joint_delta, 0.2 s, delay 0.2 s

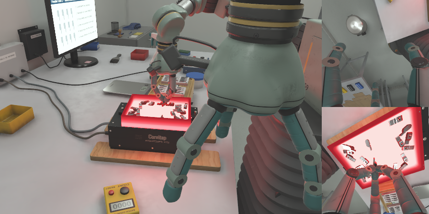R joints 113 29 -113 101 -99 90 -83, 492 -133 175, 0 0 -100, 54 -84 0, 0, tips 0 -8 146, 6 5 147, -7 3 146. L joints 136 65 -110 105 -117 135 -100, 399 390 326, 0 0 -100, 0 -100 0, 142, tips 0 82 147, 71 -41 147, -71 -41 147. Torso joints 311. Base. Camera 477 626 517, 4 -89 -45, -100 -5 2

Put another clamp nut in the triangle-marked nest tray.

R545567499506505556724500t500507496i489492493m509496495 L500500500500500500501500 B500500500
